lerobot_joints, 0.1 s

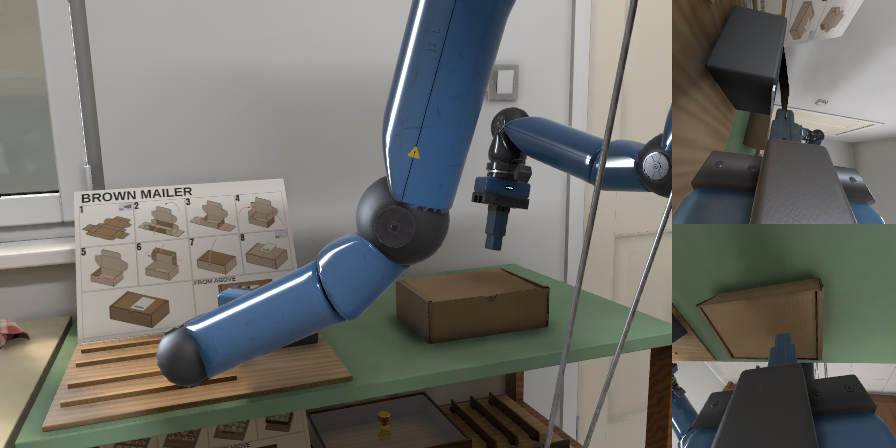R joints -13 20 87 14 -108 18, 520 -59 140, -8 21 -97, -1 -98 -21, 0. L joints 58 8 56 87 -96 -26, 443 379 102, 78 -62 -1, 0 0 100, 0. Torso joints 746. Base. Camera -428 517 376, 95 -27 -17, -28 -96 -4
{"right_j1.pos": -13.4, "right_j2.pos": 19.7, "right_j3.pos": 87.4, "right_j4.pos": 13.8, "right_j5.pos": -108.4, "right_j6.pos": 17.8, "right_grip.pos": 0, "left_j1.pos": 58.1, "left_j2.pos": 7.9, "left_j3.pos": 56.2, "left_j4.pos": 86.9, "left_j5.pos": -95.8, "left_j6.pos": -26.1, "left_grip.pos": 0, "t1.pos": 745.8, "forward.pos": 0.0, "left.pos": 0.0, "turn_left.pos": 0.0}

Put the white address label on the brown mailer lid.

{"right_j1.pos": -13.4, "right_j2.pos": 19.6, "right_j3.pos": 87.4, "right_j4.pos": 13.8, "right_j5.pos": -108.4, "right_j6.pos": 17.8, "right_grip.pos": 0, "left_j1.pos": 57.4, "left_j2.pos": 3.7, "left_j3.pos": 67.3, "left_j4.pos": 87.6, "left_j5.pos": -95.3, "left_j6.pos": -20.4, "left_grip.pos": 0, "t1.pos": 745.8, "forward.pos": -0.1, "left.pos": 0.0, "turn_left.pos": 0.0}
